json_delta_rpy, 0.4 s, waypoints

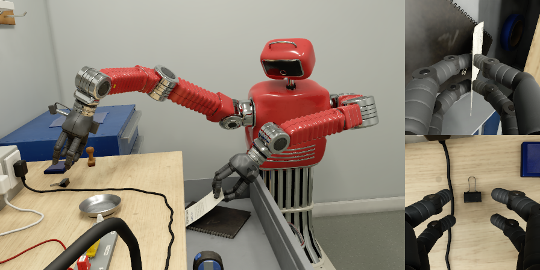R 546 -775 234, -3 -45 -89, -100 7 0, 46, tips 18 -31 146, 18 30 146, -18 31 147, -18 -30 146. L 544 -346 88, 0 -72 -69, 0 -69 72, 0, tips 18 6 146, 18 -5 146, -18 -5 146, -18 6 146. Camera 1552 -436 562, -96 5 -27, 7 100 -5

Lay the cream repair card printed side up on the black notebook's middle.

{"right": {"position": {"x": 0.0, "y": -0.1, "z": -0.2}, "thumb": {"thumb_x": 0.0, "thumb_y": -0.2, "thumb_z": 0.0}, "index": {"index_x": 0.0, "index_y": 0.3, "index_z": 0.1}, "middle": {"middle_x": 0.0, "middle_y": 0.0, "middle_z": -0.4}, "ring": {"ring_x": 0.0, "ring_y": -0.9, "ring_z": -0.2}}, "left": {"position": {"x": -0.1, "y": 8.2, "z": -13.6}, "rotation": {"roll": 0.0, "pitch": 0.1, "yaw": 0.0}, "thumb": {"thumb_x": 0.0, "thumb_y": -11.6, "thumb_z": -6.0}, "index": {"index_x": 0.0, "index_y": 17.7, "index_z": -9.3}, "middle": {"middle_x": 0.0, "middle_y": 18.8, "middle_z": -9.3}, "ring": {"ring_x": 0.0, "ring_y": -18.9, "ring_z": -9.3}}}
